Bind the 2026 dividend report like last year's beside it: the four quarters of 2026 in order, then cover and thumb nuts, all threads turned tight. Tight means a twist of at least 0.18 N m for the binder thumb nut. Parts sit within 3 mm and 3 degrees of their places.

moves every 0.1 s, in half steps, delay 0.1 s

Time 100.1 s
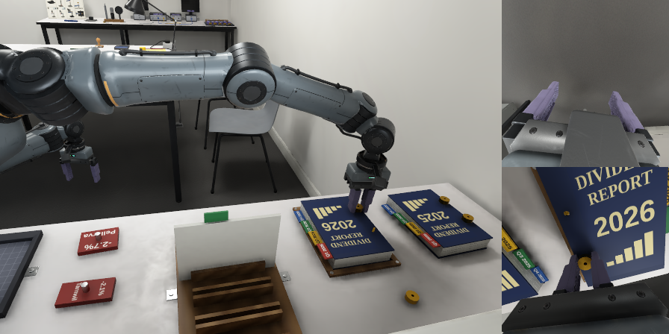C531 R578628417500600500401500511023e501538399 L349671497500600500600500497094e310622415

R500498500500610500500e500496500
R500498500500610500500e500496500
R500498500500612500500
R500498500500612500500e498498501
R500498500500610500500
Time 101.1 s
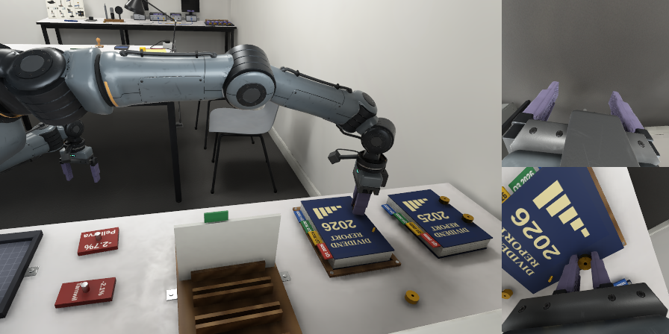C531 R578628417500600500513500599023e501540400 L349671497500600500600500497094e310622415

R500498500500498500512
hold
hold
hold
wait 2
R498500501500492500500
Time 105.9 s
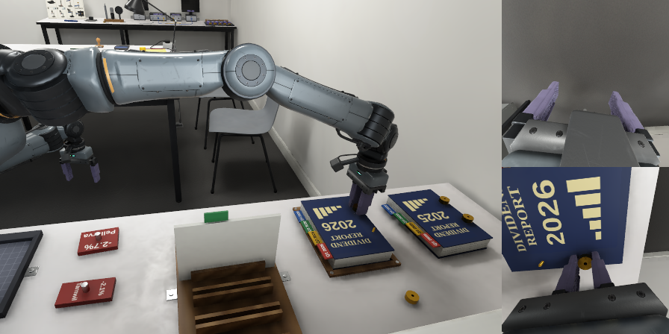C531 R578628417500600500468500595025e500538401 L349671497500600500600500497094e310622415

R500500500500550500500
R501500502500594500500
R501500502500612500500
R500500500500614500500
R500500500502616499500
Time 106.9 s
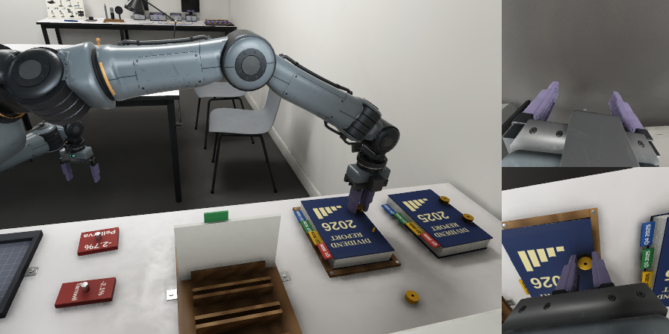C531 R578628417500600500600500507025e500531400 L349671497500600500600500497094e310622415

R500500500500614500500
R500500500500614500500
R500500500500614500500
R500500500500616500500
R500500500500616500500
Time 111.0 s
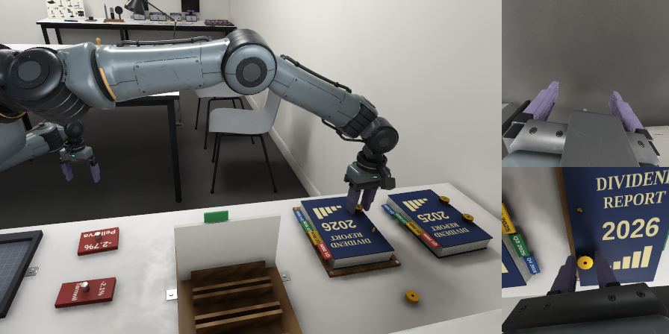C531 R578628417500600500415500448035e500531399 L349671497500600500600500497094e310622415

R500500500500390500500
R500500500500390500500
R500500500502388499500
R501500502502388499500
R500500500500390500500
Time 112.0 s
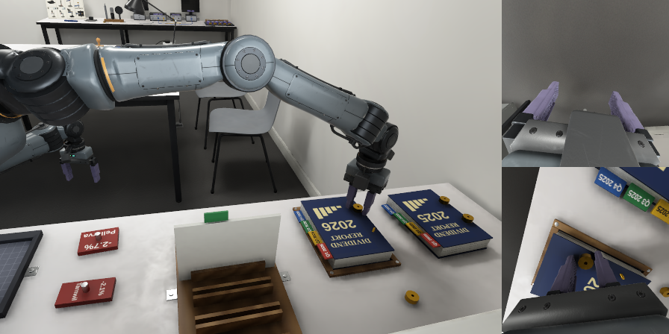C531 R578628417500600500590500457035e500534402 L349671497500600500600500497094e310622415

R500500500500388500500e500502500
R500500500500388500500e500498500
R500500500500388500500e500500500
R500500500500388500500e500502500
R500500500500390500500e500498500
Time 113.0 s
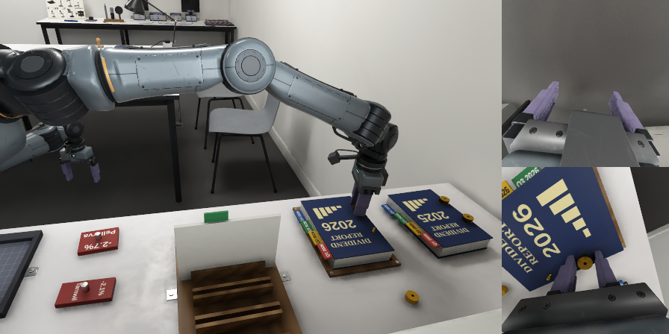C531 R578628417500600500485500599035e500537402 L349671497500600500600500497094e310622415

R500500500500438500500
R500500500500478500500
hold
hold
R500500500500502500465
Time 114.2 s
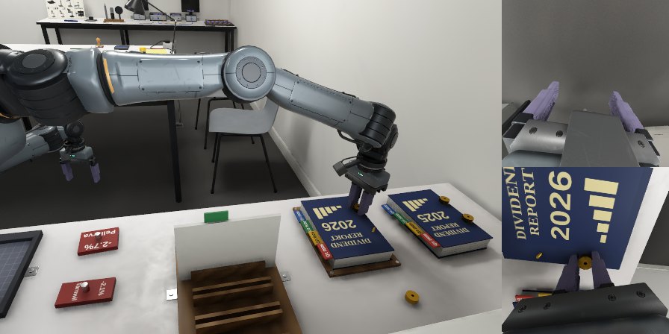C531 R578628417500600500449500586025e501539401 L349671497500600500600500497094e310622415

R501500502500590500500
R501500502500608500500
R500500500500610500500
R500500500500610500500
R500500500500612500500
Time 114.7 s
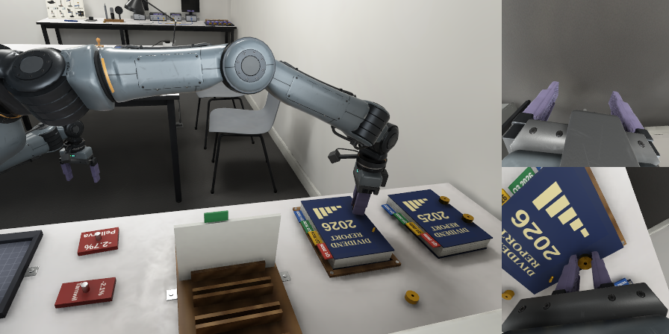C531 R578628417500600500535500594025e500533402 L349671497500600500600500497094e310622415

R500500500500612500500
R500500500500610500500
R500500500500610500500
R500500500500610500500
R500500500500610500500
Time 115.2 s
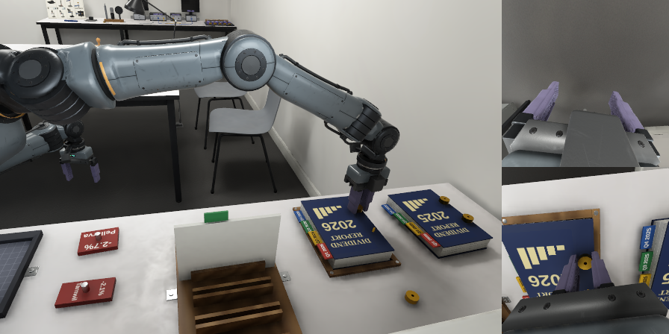C531 R578628417500600500599500513025e500531400 L349671497500600500600500497094e310622415

R500498500500610500500
R500498500500610500500
R500498500500610500500
R500498500500610500500
R500498500500610500500
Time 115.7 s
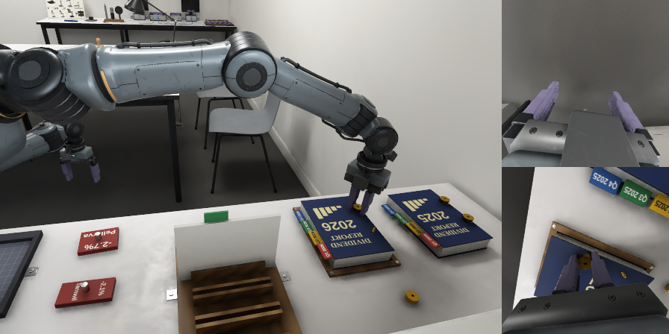C531 R578628417500600500559500420025e501535398 L349671497500600500600500497094e310622415

R500498500500610500500
R500498500500612500500
R498498501500612500500
R498498501500610500500
R498498501500610500500e500498500
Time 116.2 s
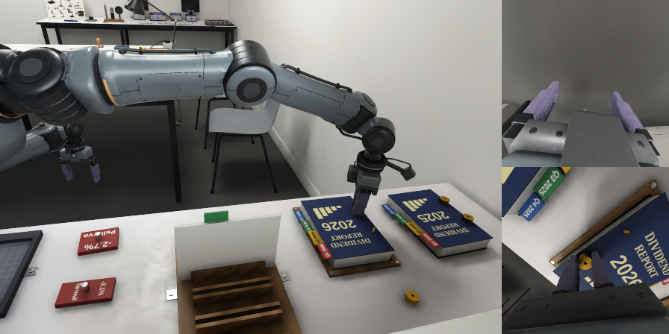C531 R578628417500600500457500410025e501538399 L349671497500600500600500497094e310622415

R500498500500610500500
R500498500501610502500e500498500
R500498500501610502500
R500500500500610500500e502498499
R499500498500608500500
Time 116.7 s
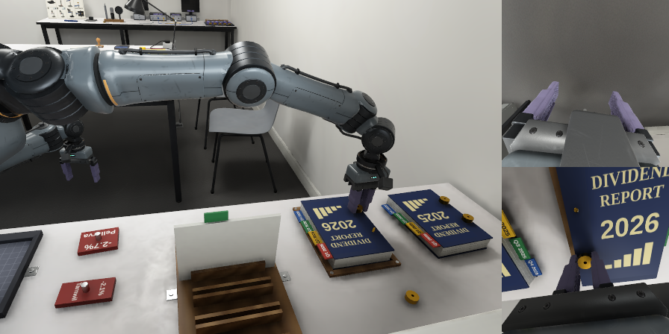C531 R578628417500600500400500494023e501538399 L349671497500600500600500497094e310622415

R499500498500588500500e499498498
R499500498498566501500
R499500498500560500500e500498500
R500500500500558500500
R500500500501558502500
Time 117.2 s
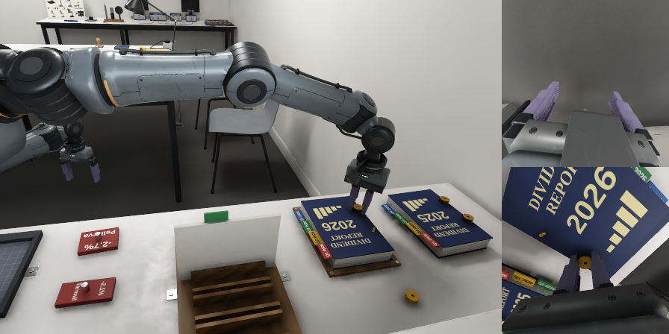C531 R578628417501600500420500561023e501538399 L349671497500600500600500497094e310621415

R499500498500558500500e501498497
R500500500500558500500
R500500500500552500500e499494498
R500500500500532500500
hold
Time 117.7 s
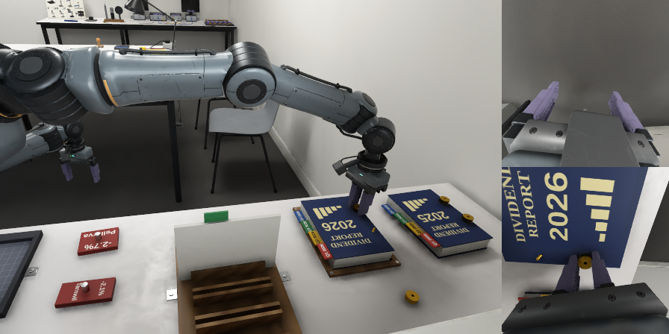C531 R578628417500600500459500591025e501537399 L349671497500600500600500497094e310622415

hold
R500500500500520500500
R500500500500540500500
R500500500500546500500
R500500500500540500500
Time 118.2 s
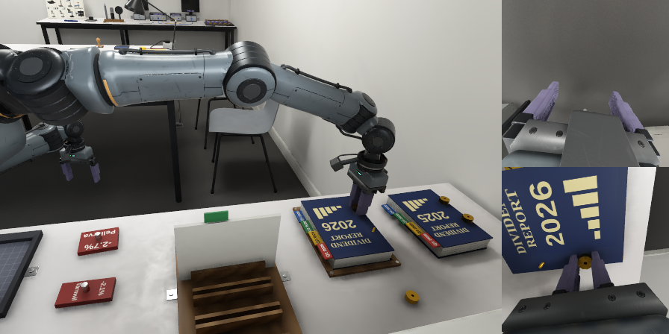C531 R578628417500600500480500598024e501538399 L349671497500600500600500497094e310622415

R498500501500526500500
hold
hold
R498500501501504502520
hold
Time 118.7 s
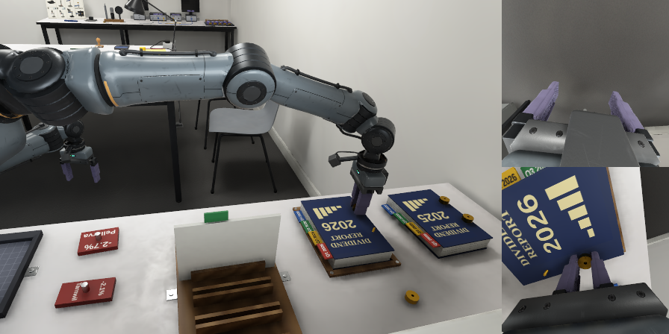C531 R578628417500600500493500600024e501539399 L349671497500600500600500497094e310622415

hold
hold
hold
R502498499
R501496497
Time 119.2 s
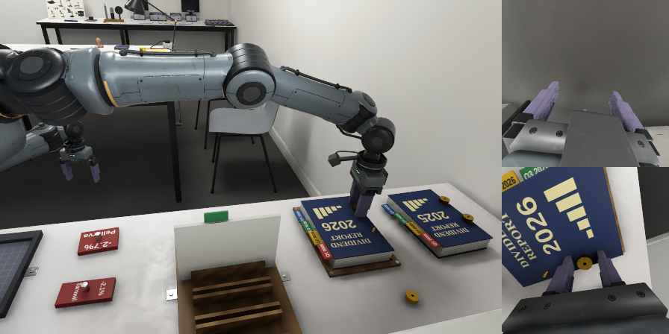C531 R578628417499600500495500600044e501539399 L349671497500600500600500497094e310622415

R501478495499496498500
R503462486499488498500
R509460472499458498500
R513470455497426495500
R513480443496410493500
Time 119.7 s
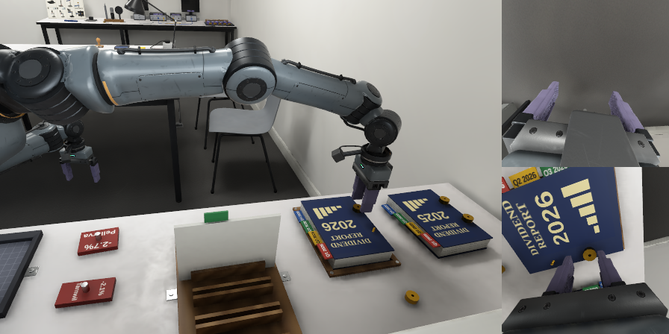C531 R580621413502600500472501596044e501535396 L349671497500600500600500497094e310622415

R512484439496404493500
R514488438494404494500
R514492438492406495500
R514494438491408496500
R514496438490410495500e503524477
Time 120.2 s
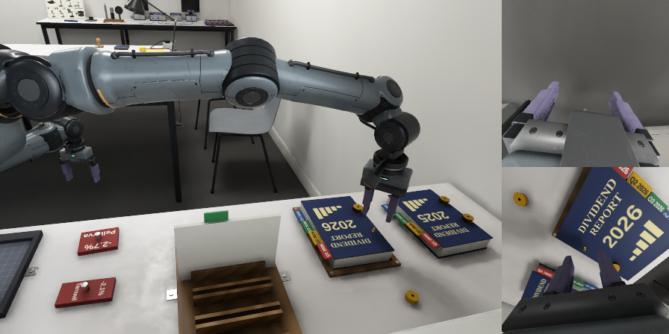C531 R584617395508600499407508537044e502535385 L349671497500600500600500497094e310622415

R516496437490410495500
R514500438488408496500
R516500434488408496500
R516502434486406497500
R517502431482404494500
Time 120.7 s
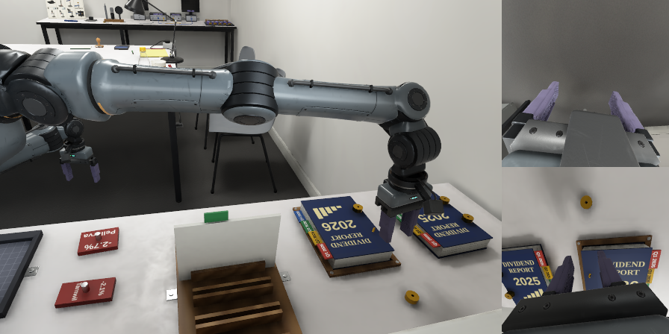C531 R588617377514599498413511452044e503545384 L349671497500600500600500497094e310622415

R517506431482404494500
R515506447486422497500
R510506466489448497500
R507506477492466498500e498514492
R506506480495472499500e501500486
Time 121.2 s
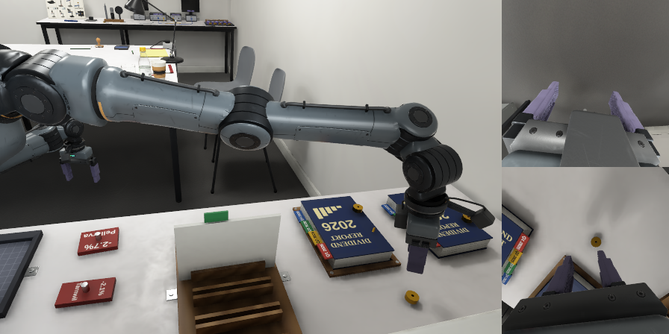C531 R591618363519598497466504406044e502555384 L349671497500600500600500497094e310622415

R506504480495472499500e503500489
R505510478495476499500e500506488
R504524476496486498500e497516488
R503526482499494498500e498514489
R502512492500498500500e499508494
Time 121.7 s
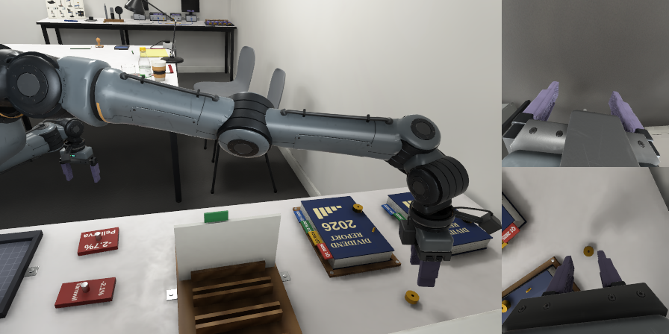C531 R592622357520598497485500401044e502557380 L349671497500600500600500497094e310622415

hold
hold
hold
R500524500
R501546502
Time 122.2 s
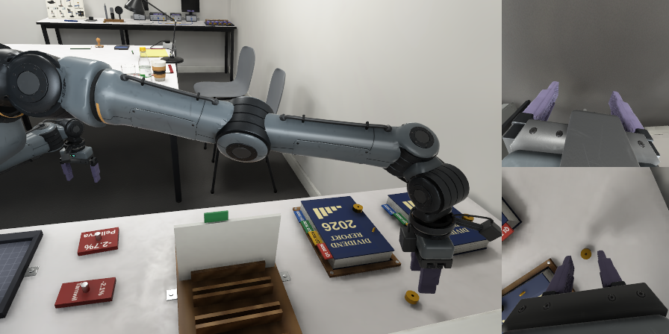C531 R593623357521598497485500401044e502558380 L349671497500600500600500497094e310622415

R501556502
R501550502e497510488
R500540500
R503524501
R503514501
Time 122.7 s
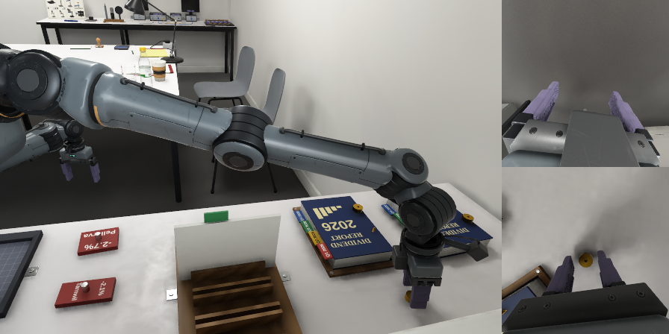C531 R593637357520598497485500401044e501561377 L349671497500600500600500497094e310622415

R502508499
hold
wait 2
R500500500500500500460
R500500500500500500460
R500500500500500500460
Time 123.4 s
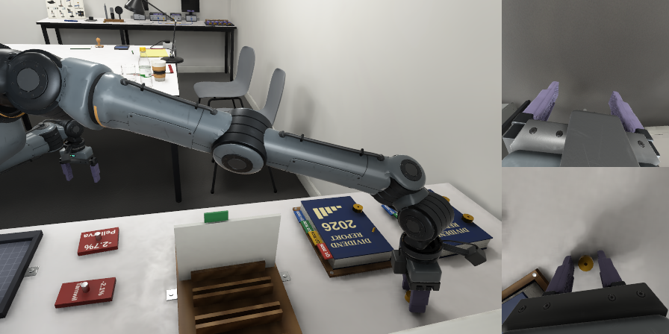C531 R593638357520598497485500401044e501562377 L349671497500600500600500497094e310622415

R500500500500500500460
hold
hold
R498486501
R499464503
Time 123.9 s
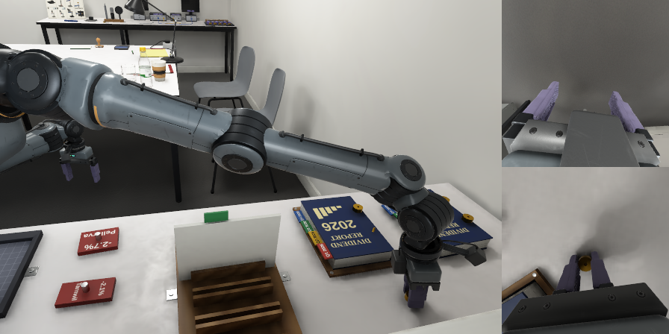C531 R593638357520598497485500401023e501561377 L349671497500600500600500497094e310622415

R499442514
R492428533
R486430550500500500500
R483444561
R480454564
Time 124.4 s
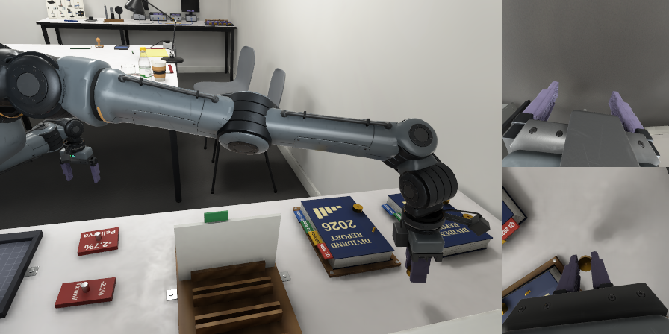C531 R591622365521598497485501401023e502551385 L349671497500600500600500497094e310622415

R482470548499500503500
R489484528
R494494513
R497498507
hold
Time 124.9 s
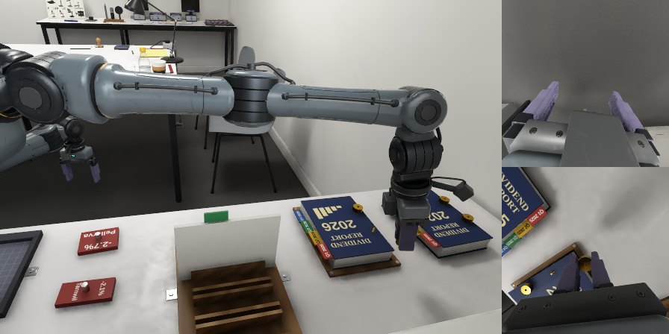C531 R589616374520598497485500401023e503544387 L349671497500600500600500497094e310622415

R500500500500500500500
hold
hold
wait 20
Re500500493
Re500500500
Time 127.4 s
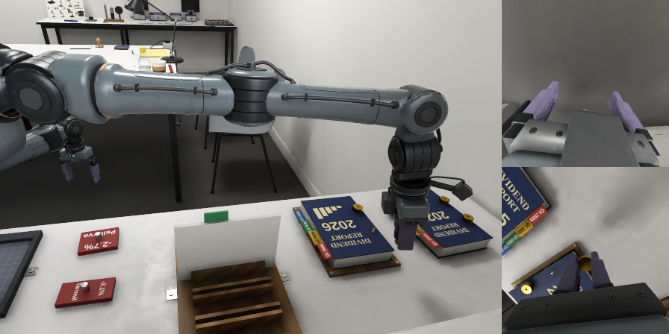C531 R588616375520598497486500401023e503544387 L349671497500600500600500497094e310622415

Re500500500
Re499500498
Re500498500
Re502498499
Re502500499
Re502500499
